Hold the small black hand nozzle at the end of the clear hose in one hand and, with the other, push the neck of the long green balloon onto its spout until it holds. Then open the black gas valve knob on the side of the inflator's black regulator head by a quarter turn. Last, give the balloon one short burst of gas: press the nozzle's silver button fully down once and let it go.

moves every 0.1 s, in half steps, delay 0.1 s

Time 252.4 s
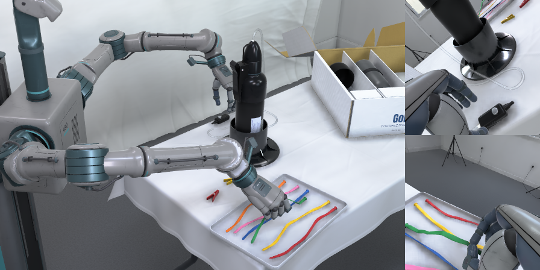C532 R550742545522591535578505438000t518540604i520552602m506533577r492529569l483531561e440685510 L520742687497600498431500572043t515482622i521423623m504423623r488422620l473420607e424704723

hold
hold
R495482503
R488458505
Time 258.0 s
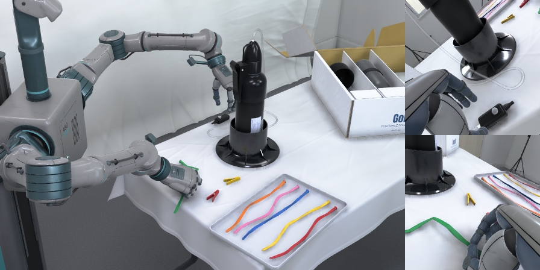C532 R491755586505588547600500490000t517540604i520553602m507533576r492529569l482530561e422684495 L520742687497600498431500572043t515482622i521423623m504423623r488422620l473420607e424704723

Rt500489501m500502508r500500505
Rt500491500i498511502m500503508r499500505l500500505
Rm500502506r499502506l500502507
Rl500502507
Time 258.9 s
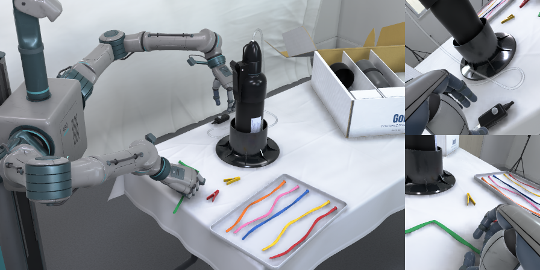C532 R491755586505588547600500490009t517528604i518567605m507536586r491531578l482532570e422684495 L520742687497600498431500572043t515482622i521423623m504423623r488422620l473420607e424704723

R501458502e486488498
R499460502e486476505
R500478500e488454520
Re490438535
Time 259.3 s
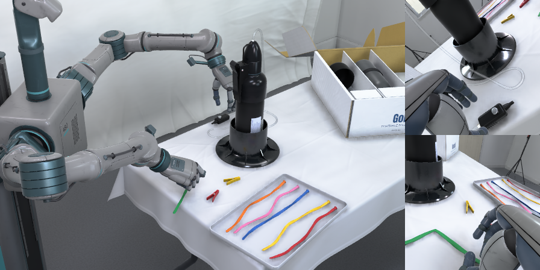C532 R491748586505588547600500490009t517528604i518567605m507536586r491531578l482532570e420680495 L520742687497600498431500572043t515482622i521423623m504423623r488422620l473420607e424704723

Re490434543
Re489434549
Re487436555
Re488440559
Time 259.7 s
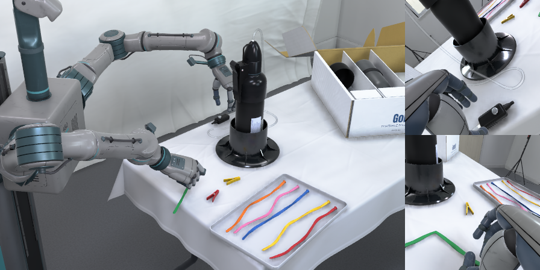C532 R491747586505588547600500490009t517528604i518567605m507536586r491531578l482532570e417666504 L520742687497600498431500572043t515482622i521423623m504423623r488422620l473420607e424704723

Re487446561
Re488454559
Re489460555
Re491468549
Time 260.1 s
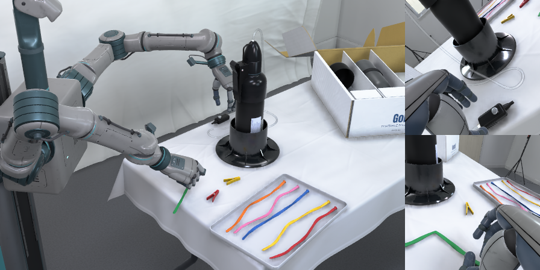C532 R491747586505588547600500490009t517528604i518567605m507536586r491531578l482532570e414653519 L520742687497600498431500572043t515482622i521423623m504423623r488422620l473420607e424704723

R501500502500498500500t500501500i500499500e492476543
R503494511499486502500t500504499i500496499m500499499r500500498l501500499e497484534
R507488519499474502500t500501500i500499500m500500501r500500499l500500501e503488528
R510490525500468500500t500504499i500496499m500500499r500500498l501500500
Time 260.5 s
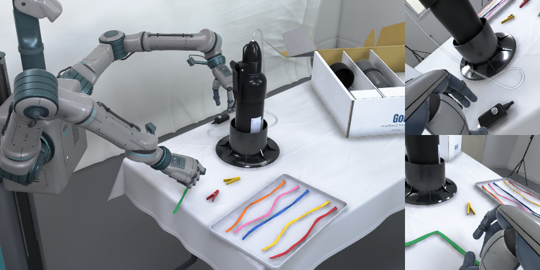C532 R492746587502588547600500495007t517529604i518566605m507536586r491531578l482532570e413649526 L520742687497600498431500572043t515482622i521423623m504423623r488422620l473420607e424704723

R510496530499464502500t500499500i500499500m500501501r500501500l500501501
R512498532499464502500t500501499i500497499m500500499r500500499l501500500e528508518
R512498532501464502500t500499500i500501500m500500501r500500501l500501501e533512509
R510498532501464502500l500500501
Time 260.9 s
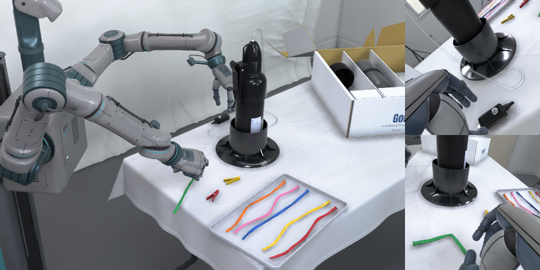C532 R493745594488589545597502524004t517531603i518563604m507536586r491532578l482532570e419650531 L520743687497600498431500572043t515482622i521423623m504423623r488422620l473420607e424704723

R510498532500464500500
R510500532500464500500t500500501r500500499
R510500532501464502500
R510500532501464502500
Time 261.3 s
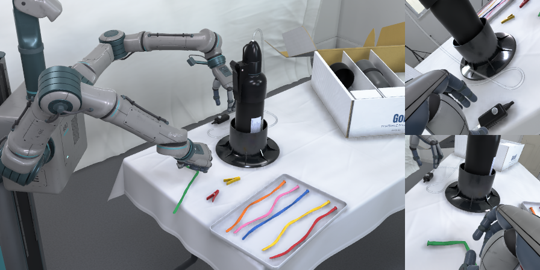C532 R495745601475589539587503549005t517531604i518565605m507536587r491531579l482532571e427654535 L520742687497600498431500572043t515482622i521423623m504423623r488422620l473420607e424704723

R506502533499468502500
R492512537500478500500
R482520536500488500500
R486516521
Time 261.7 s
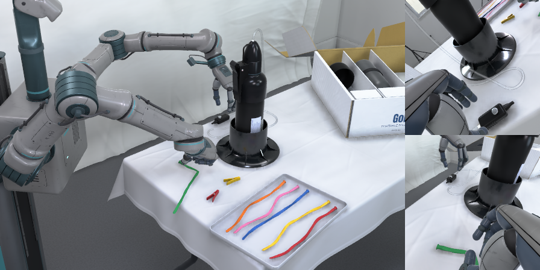C532 R495746607467588533576504565005t517531604i518565605m507536587r491531578l482532571e432657537 L520742687497600498431500572043t515482622i521423623m504423623r488422620l473420607e424704723

R494506507
hold
R500500500
R497502503500496500500
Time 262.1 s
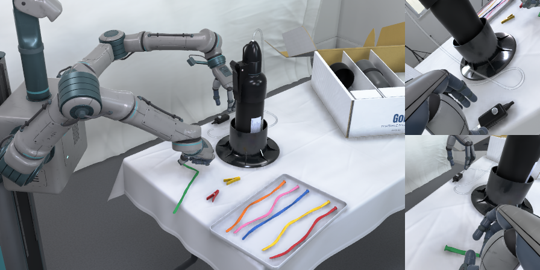C532 R493748610466588533574504567005t517531604i518565605m507536587r491531578l482532571e433657538 L520742687497600498431500572043t515482622i521423623m504423623r488422620l473420607e424704723

R479514517500486500500
R465526528500476500500
R463534527502476501500
R474532520502482501500
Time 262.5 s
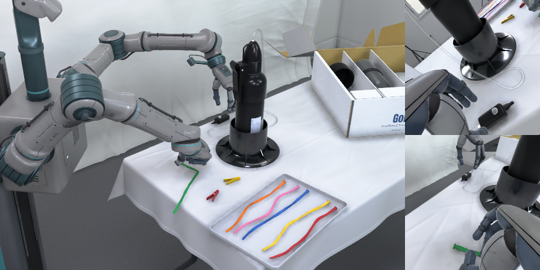C532 R489751613463588529568504574005t517531604i518565605m507536587r491531578l482532571e435659539 L520742687497600498431500572043t515482622i521423623m504423623r488422620l473420607e424704723

R487518511
hold
hold
hold
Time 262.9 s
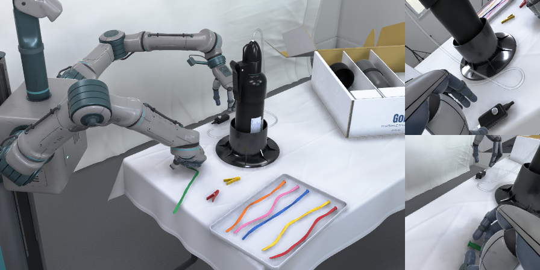C532 R485755616461588527562503579005t517531604i518565605m507536587r491531578l482532571e438662539 L520742687497600498431500572043t515482622i521423623m504423623r488422620l473420607e424704723

R501502498
R501504498
R500508500
R500510500
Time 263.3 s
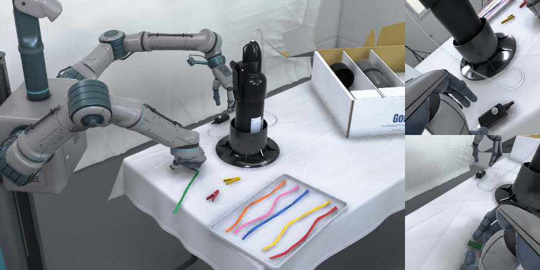C532 R485756616461588527562503579005t517531604i518565605m507536587r491531578l482532571e439662539 L520742687497600498431500572043t515482622i521423623m504423623r488422620l473420607e424704723

R500510500
R500508500
R500510500
R500500500
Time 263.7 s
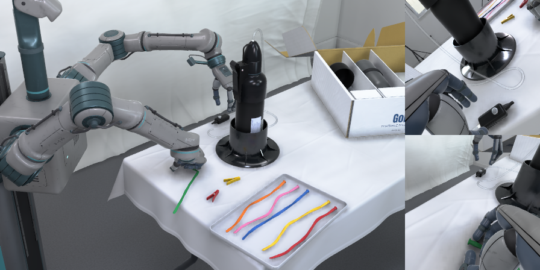C532 R485757616461588527562503579004t517531604i518564604m507536587r491531578l482532571e439663538 L520742687497600498431500572043t515482622i521423623m504423623r488422620l473420607e424704723

Ri499502502
hold
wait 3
Rt500505500i500496500
Ri501496500
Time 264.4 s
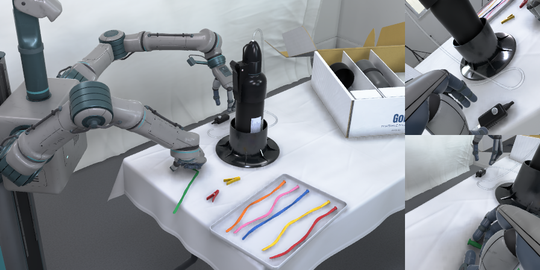C532 R485757616461588527562503579004t517531604i518564605m507536587r491531578l482532571e439663538 L520742687497600498431500572043t515482622i521423623m504423623r488422620l473420607e424704723

Ri501495500
Rt500502500i501495499
Ri500495499
Ri500497499
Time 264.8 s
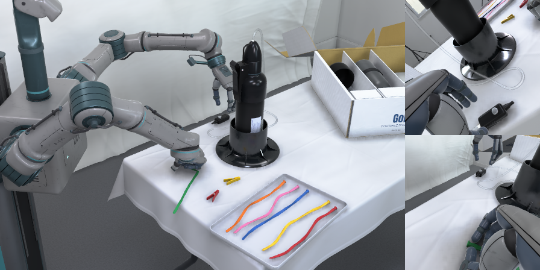C532 R485757616461588527562503579000t517536604i519559604m507536587r491531578l482532571e439663538 L520742687497600498431500572043t515482622i521423623m504423623r488422620l473420607e424704723

Rt500500499i500498499m500500499l501500499
Rt501502498i501497498m500499496r500499496l501500497
R500502500m500498496l502499496
Rt500504498i501496498m500498496r500499496l501499496
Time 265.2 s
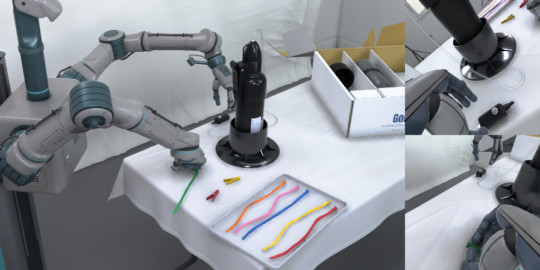C532 R485757616461588527562503579000t518535604i519557604m507536586r492531578l482532569e439663538 L520742687497600498431500572043t515482622i521423623m504423623r488422620l473420607e424704723

Rt500504498i501495498m500498496r500499496l501499496
Rt500505498m500498496r500499496l501499496
Rt500506497i501494497m500499496r500499496l501500496
R500502500m500499496r500499496l501500496
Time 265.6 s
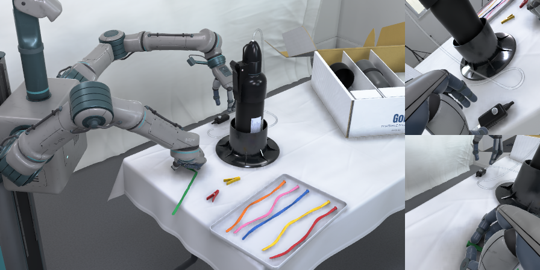C532 R485757616461588527562503579000t518537604i520556604m507533580r492530573l483531564e439663538 L520742687497600498431500572043t515482622i521423623m504423623r488422620l473420607e424704723

Rt500506496m500499496r500499496l501500497
Rm500499496r500499496l501500497
Rm500499496r500499496l501500497
Rm500500496r500500496
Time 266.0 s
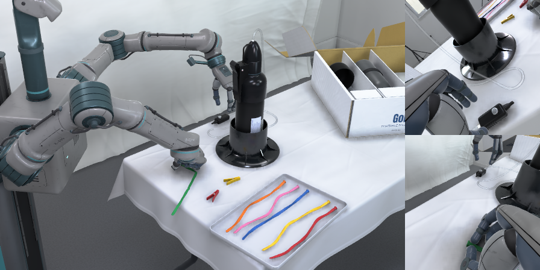C532 R485757616461588527562503579000t518537604i520556603m507532576r492529569l483530560e439663538 L520742687497600498431500572043t515482622i521423623m504423623r488422620l473420607e424704723

hold
L500504500
Rm500500498r500500497 L498520501
L496538501
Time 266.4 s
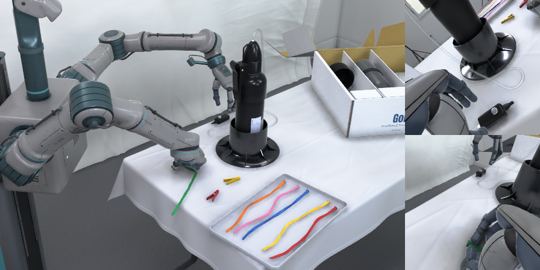C532 R485757616461588527562503579000t518537604i520556603m507532572r492529566l484531557e439663538 L520743687498600498431500572043t515482622i521423623m504423623r488422620l473420607e424704723

L498542501
L499534502
L500518500
hold
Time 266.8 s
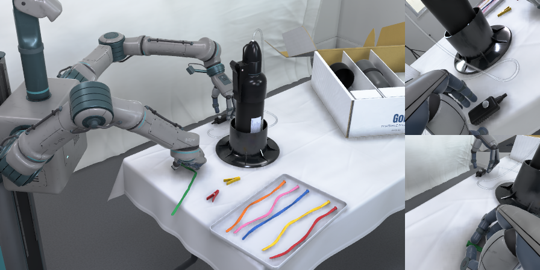C532 R485757616461588527562503579000t519537604i520556603m507532570r492528565l484531557e439663538 L520751687497600498431500572043t515482622i521423623m504423623r488422620l473420607e423706724

L500500500
hold
L500500500
L500504500
L500508500
L500510500
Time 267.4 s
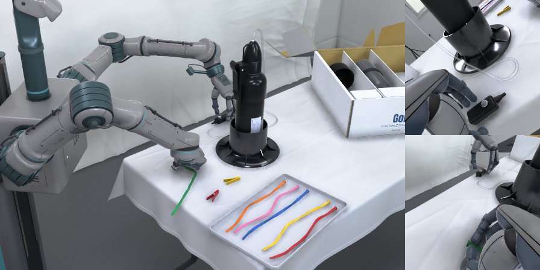C532 R485757616461588527562503579000t518537604i520556603m507532570r492528565l484531557e439663538 L519751687497600498431500572043t515482622i521423623m504423623r488422620l473420607e423706724

L500510500
L500510500
L500510500
L500510500
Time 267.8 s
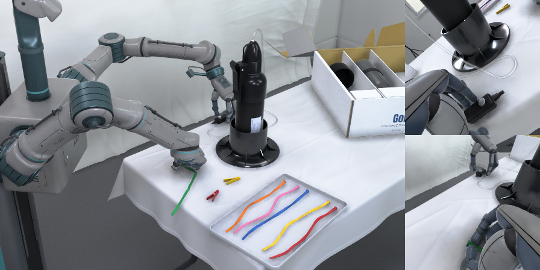C532 R485757616461588527562503579000t518537604i520556603m507532570r492528565l484531557e439663538 L519753687498600498431500572043t515482622i521423623m504423622r488422620l473420607e422707724

R500500500 L500500500m500499501
hold
Rt499507495
hold
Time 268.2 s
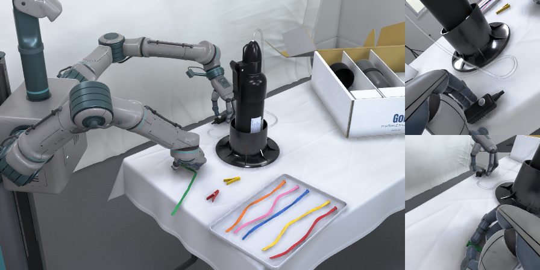C532 R485757616461588527562503579000t518537604i520556603m507532570r492528565l484531557e439663538 L519753687498600498431500572043t515482622i521423623m504424623r488422620l473420607e422707724

Lm500498500
hold
hold
Rt500504496i500497499 L500500500t500496500i500505500m500504500r500506500l500505501
Rt500502497i500498499m500501501r499501499l500500502
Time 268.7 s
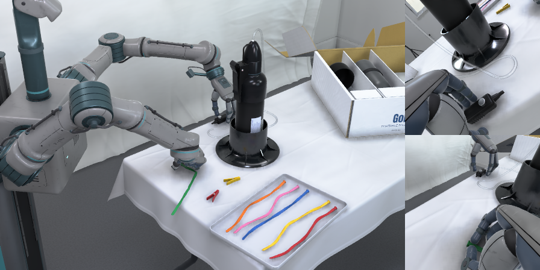C532 R485757616461588527562503579000t518537604i520556603m507532570r492528565l484531557e439663538 L519753687498600498431500572043t515482622i521423623m504423623r488422620l473420607e422707724

Rm500501503r499501500l500500503 L502498501t500496500m500505500r500506500l500505501
Rm500501504r499501502l500501504 Lt500496500i500504500m500505500r500506500l500505500
Rm500500504l500501504 Li500504500m500505500r500506500l500504500
Lt500497500i500504500m500505500r500506500l500504500
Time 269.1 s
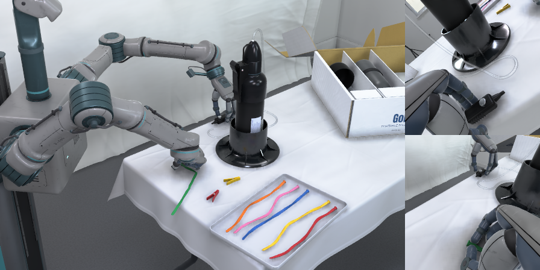C532 R485757616461588527562503579000t518537603i519557604m507533573r492529567l483531559e439663538 L520753687497600498431500572033t515477622i521429623m504429623r488430620l473428608e423706724

Lt500496500i500504500m500505500r500506500l500506500
Li500504500m500505500r500506500l500506500
Lt500496500i500504500m500505500r500506500l500505500
Lt500496500i500505500m500505500r500506500l500505500
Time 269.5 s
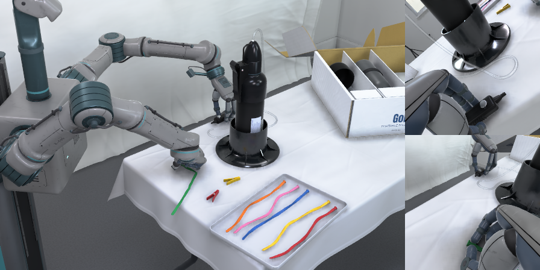C532 R485757616461588527562503579000t518537603i519557604m507533575r492530568l483531560e439663538 L520753687497600498431500572024t515473622i521434623m504435623r488438620l473434608e423706724

Lt500499500i500505499m500501500r500506500l500504500
Rt499502498m500501501r500500499l501500502 Li500501500r500502500l500504500
Lt501491498i500503500m500503499r500499500
Lt502483495i499506499m500505498
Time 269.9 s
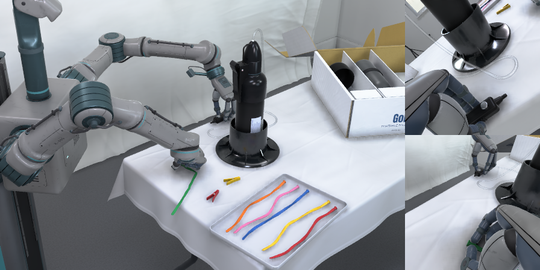C532 R485757616461588527562503579000t518537603i519557604m507533575r492530568l483531560e439663538 L520753687497600498431500572022t515473622i521437623m504436623r488444620l473438608e423706724

Lt502479493i499510498m500506498
Lt502481493i499511497m500507497
R500498500 L498492501t502480493i500512497m501509497r500502500l500502500
R500492500 L496478501t502481493
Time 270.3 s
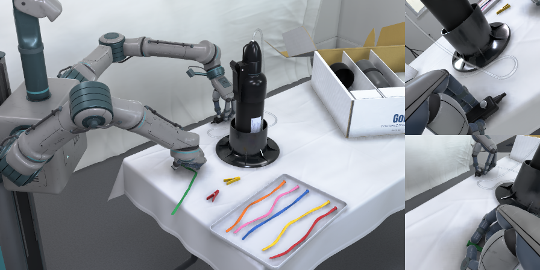C532 R485757616461588527562503579000t518537604i519557604m507534576r492530569l483531561e439663538 L520753687497600498431500572019t515470622i521436623m504436623r488441620l473440608e423706724

R500484500 L492460500
R500480500 L490446499
R501478496502504501500 L483440493501498496500
R505476491502510501500 L476442481502494492500
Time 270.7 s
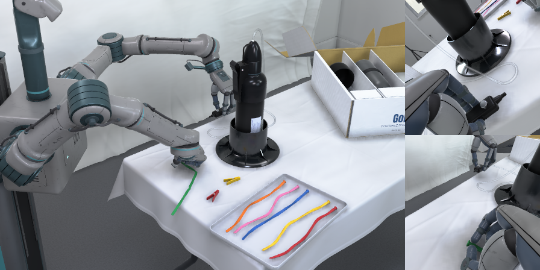C532 R485754616461588527562503578000t518537604i519557604m507534576r492530569l483531561e437661538 L518744687498600498431500572019t515470622i522436623m505436623r488443620l473441608e420707725

R507476481504520501500 L466448464503490488500
R509478474508530500500 L458456451503488482500
R513480466510536501500 L452458441504486478500
R513480466510536503500 L452458439504484478500
